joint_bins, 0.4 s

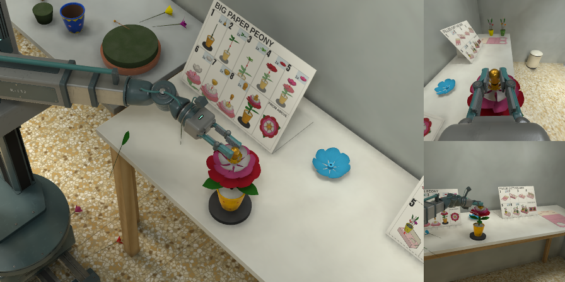R joints -35 92 54 60 -64 -31 -114, 739 363 267, 97 13 -19, 13 -99 0, 21. Torso joints 577. Base. Camera 1472 -482 1710, -43 45 -79, 70 71 3

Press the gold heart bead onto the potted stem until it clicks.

128 126 128 128 126 129 131 0 128 128 128 128
